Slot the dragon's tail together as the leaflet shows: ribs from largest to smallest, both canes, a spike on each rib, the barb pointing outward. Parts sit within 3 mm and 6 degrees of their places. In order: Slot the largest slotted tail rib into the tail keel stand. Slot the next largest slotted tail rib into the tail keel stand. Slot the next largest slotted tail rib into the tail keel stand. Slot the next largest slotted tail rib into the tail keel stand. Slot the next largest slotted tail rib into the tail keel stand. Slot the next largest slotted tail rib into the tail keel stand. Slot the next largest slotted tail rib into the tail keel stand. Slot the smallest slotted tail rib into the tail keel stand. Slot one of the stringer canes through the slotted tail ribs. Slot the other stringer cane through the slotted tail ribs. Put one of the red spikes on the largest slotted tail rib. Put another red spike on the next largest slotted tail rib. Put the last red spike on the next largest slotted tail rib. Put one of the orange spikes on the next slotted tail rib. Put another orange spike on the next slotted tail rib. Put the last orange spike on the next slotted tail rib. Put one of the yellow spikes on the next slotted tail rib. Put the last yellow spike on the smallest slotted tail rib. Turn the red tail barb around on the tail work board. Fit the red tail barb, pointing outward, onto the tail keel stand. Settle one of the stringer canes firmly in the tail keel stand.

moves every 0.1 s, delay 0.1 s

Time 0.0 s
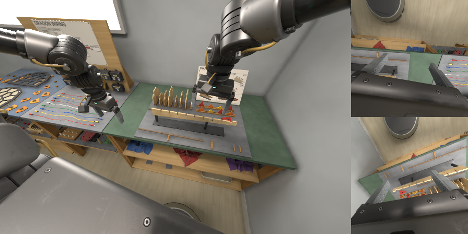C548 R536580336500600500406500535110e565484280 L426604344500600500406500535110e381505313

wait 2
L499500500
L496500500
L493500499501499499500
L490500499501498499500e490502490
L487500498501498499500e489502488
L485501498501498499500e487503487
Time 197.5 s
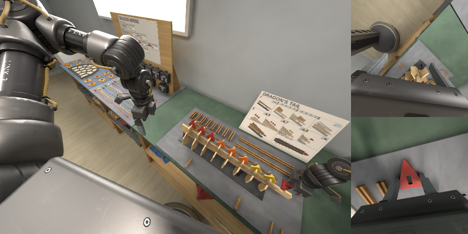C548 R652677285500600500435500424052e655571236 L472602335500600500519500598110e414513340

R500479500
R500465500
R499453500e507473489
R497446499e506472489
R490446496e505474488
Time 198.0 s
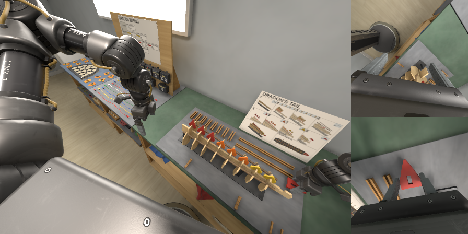C548 R652664285500600500435500424052e657564233 L472602335500600500519500598110e414513340

R480450492e505476487
R469458487e504475490 Le500500498
R459466483e502473493
R452471481e500471500
R450479479e500475504
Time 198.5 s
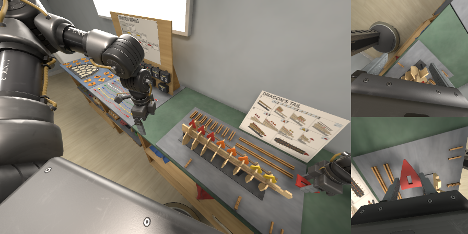C548 R641641281501600501435501424052e659551227 L472602335500600500519500598110e414513340

R457488482e498481509
R470502488e498492511
R484514493
R494517497
R499513499
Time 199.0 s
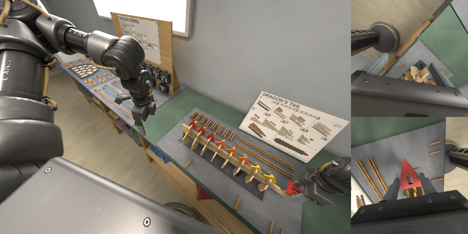C548 R624638274500600500435500424052e659545231 L472602335500600500519500598110e415513340

hold
hold
hold
hold
R499503500
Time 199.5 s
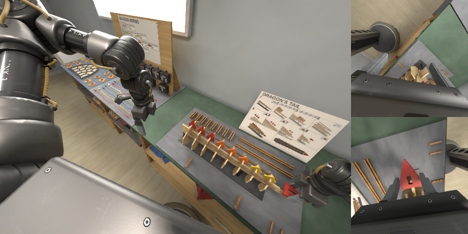C548 R623642274500600500435500424052e658547232 L472602335500600500519500598110e415513340

R499507500
R499508500
R500507500
hold
hold
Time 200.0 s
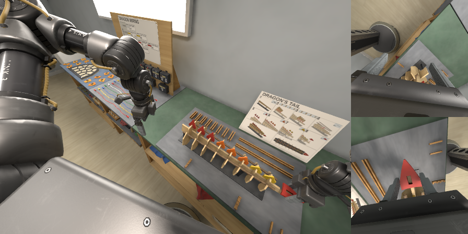C548 R623644274500600500435500424052e658549232 L472602335500600500519500598110e414513340

R500500500
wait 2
R500503500
R500506500
R500508500
R500507500
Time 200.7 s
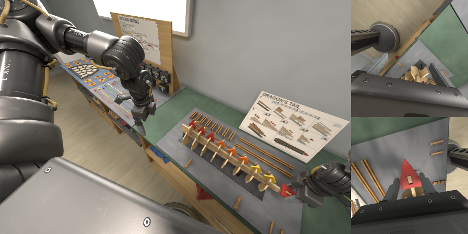C548 R623646274500600500435500424052e658550233 L472602335500600500519500598110e414513340

R500505500
hold
hold
R500502500499499500524
hold
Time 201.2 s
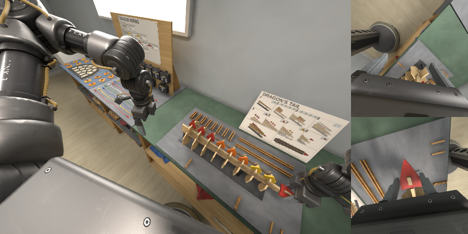C548 R623647274500600500435500424052e658551233 L472602335500600500519500598110e415513340

R500502500500500500500
hold
hold
hold
hold
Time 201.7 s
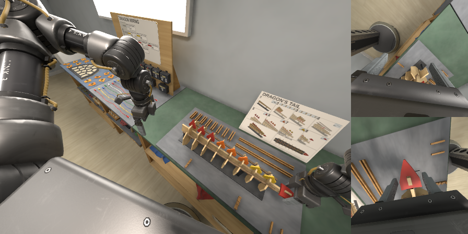C548 R623648274500600500435500424072e658551233 L472602335500600500519500598110e414513340

hold
R499496499
R499489499
R500477500
R500462500
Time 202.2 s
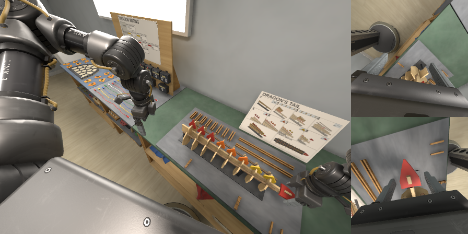C548 R623645274500600500435500424076e658550233 L472602335500600500519500598110e414513340

R504450500e501471488
R510445500e500463484
R518447501500500500534e498462482
R526453502e498469479
R528464502e498477482
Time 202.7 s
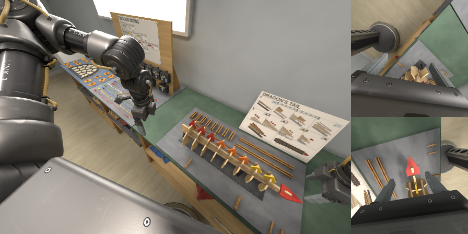C548 R628621274500600500435500424087e658536226 L472602335500600500519500598110e415513340

R522477501e498484488
R514488501e498489495
R506495501e499494498
hold
hold
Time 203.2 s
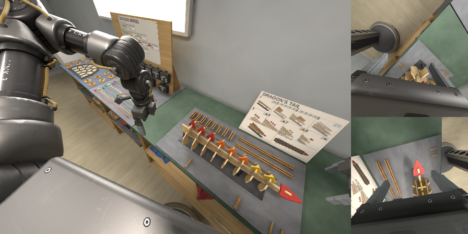C548 R636613274500600500435500424110e657528220 L472602335500600500519500598110e414513340

hold
R500494500
R498489501500500500460
R484488508500499500460
R469492516500499500460
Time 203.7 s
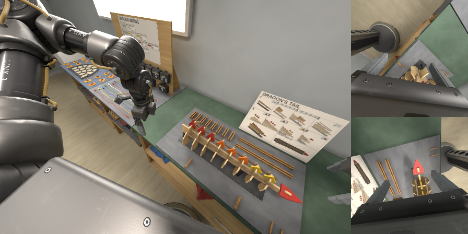C548 R635610275500600500435500424103e657527220 L472602335500600500519500598110e414513340

R456496523500499501460
R450499527500500501460e485483547
R448501527500499501460e481484551
R448502527501499501465e477486552
R448502526
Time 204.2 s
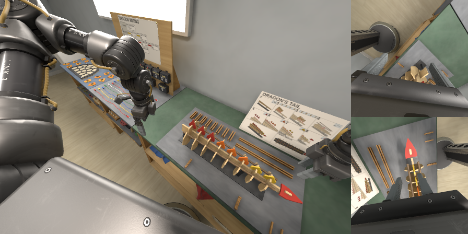C548 R613609286500600500436500423034e651520239 L472602335500600500519500598110e415513340

R448501526
R448501526500499501500
R448501527
R448502528501499501500e463495546
R448503527
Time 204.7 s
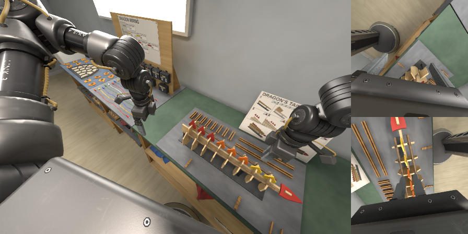C548 R588609300499600501437500422021e637517265 L472602335500600500519500598110e414513340

R449507526501499501500
R451513525
R460526521
R470538515501499501500e474527529
R484546508e485533521
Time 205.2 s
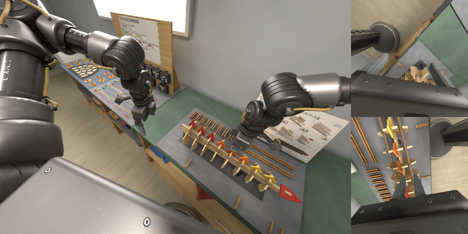C548 R565617312498600501438500421021e618520285 L472603335500600500519500598110e415513340

R495545503e496533513
R501536500e499528508
R502523499
R501511499
hold
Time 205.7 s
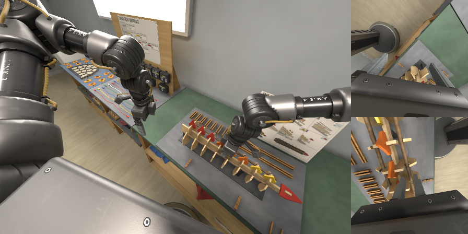C548 R562634313497600502439500421021e613533293 L472602335500600500519500598110e414513340

hold
hold
hold
hold
hold
hold
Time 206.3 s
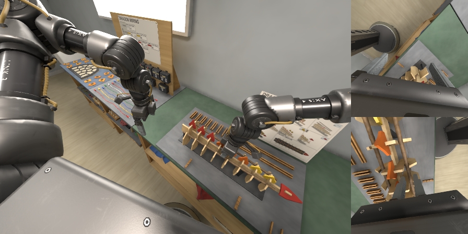C548 R562634313497600502439500421021e613534293 L472602335500600500519500598110e414513340

R500499499
hold
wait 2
R500504500
R499509501
R498515502
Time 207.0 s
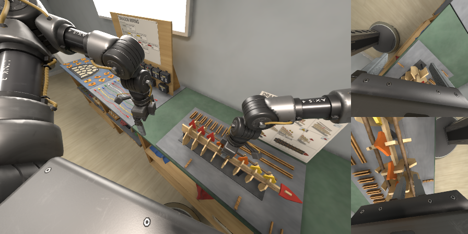C548 R562635313497600502439500421021e613534293 L472602335500600500519500598110e414513340

R498518502
R499517501
R500512500
hold
hold
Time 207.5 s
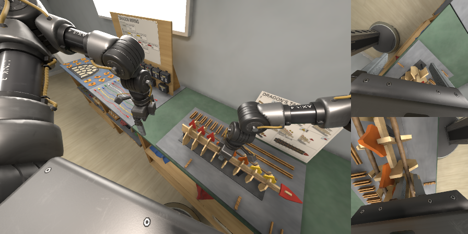C548 R562642314497600502439500421021e612541294 L472602335500600500519500598110e414513340

R500500500
R500500500500500500479
hold
hold
hold
hold
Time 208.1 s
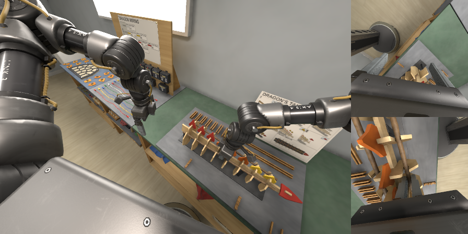C548 R562643314497600502439500421011e612541294 L472602335500600500519500598110e414513340

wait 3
R500500500500500500510
R500500500500500500509
hold
hold
R500496500
R500490499
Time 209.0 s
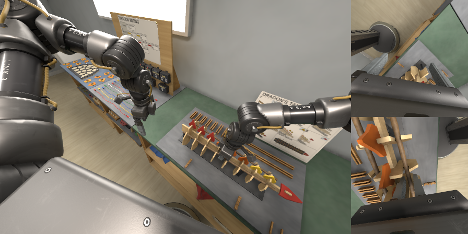C548 R562643314497600502439500421020e612541294 L472602335500600500519500598110e414513340

R500478500
R500465500e501470494
R506454498
R515449496499500499500
R526450494499500498540
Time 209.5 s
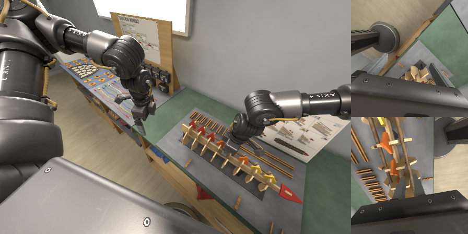C548 R563627313497600502439500421020e614530291 L472602335500600500519500598110e415513340

R535454493499500498540
R539459493499500499540
R539463493498500499540e524473467
R532471494499500499540e517479473
R523480496499500499540e511485481
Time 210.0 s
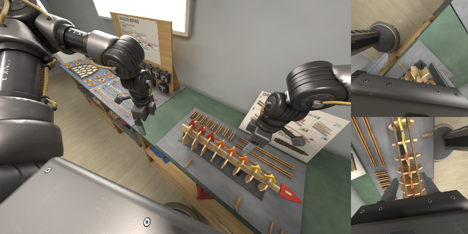C548 R580606310499600501439500421067e625515277 L472602335500600500519500598110e414513340

R512489498499500500536
R505495500
hold
hold
hold
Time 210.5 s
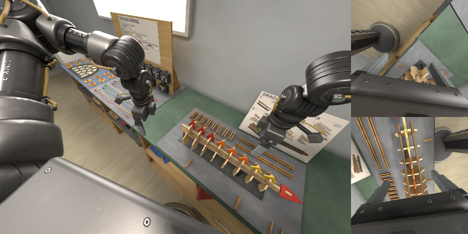C548 R585602309500600500439500421110e628511271 L472602335500600500519500598110e414513340

hold
hold
R499500500
hold
R499500500
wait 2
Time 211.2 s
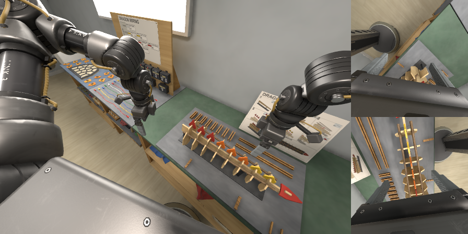C548 R585602309500600500439500421110e628511271 L472602335500600500519500598110e414513340

hold
hold
hold
hold
hold
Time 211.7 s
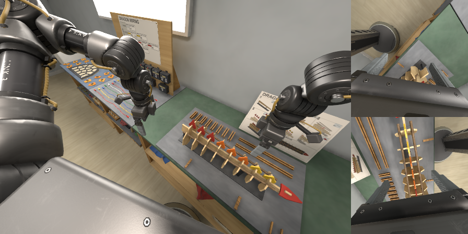C548 R585602309500600500439500421110e628511272 L472602335500600500519500598110e414513340

done
